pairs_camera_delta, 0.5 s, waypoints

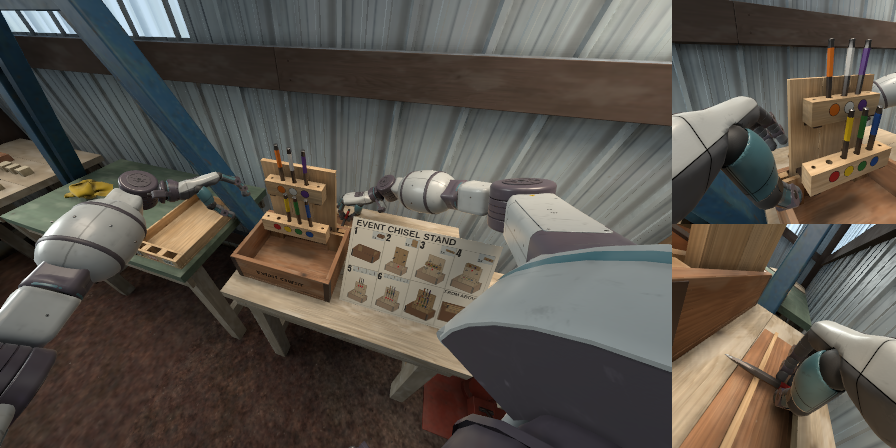R 48 -33 1046, -25 64 73, -92 -40 4, 11, tips 22 42 154, 29 74 155, 6 74 155. L -337 -73 763, 63 52 57, -37 85 -37, 69, tips 21 -13 153, 30 -102 154, 6 -103 154. Base. Head -32 44. Camera 735, 0 -72 -69

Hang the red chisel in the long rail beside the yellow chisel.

R: position x=+0 y=+0 z=+1 rotation rx=+0.1 ry=+0.0 rz=+0.1 grip=-11 thumb thumb_x=+1 thumb_y=+17 thumb_z=-6 index index_x=+0 index_y=-11 index_z=-4 middle middle_x=+1 middle_y=-6 middle_z=-3 | L: position x=+0 y=+0 z=+0 grip=+1 thumb thumb_x=+0 thumb_y=+0 thumb_z=+0 index index_x=+0 index_y=+0 index_z=+0 middle middle_x=+0 middle_y=-1 middle_z=+0 | base forward=+0 left=+0 turn_left=+0.0
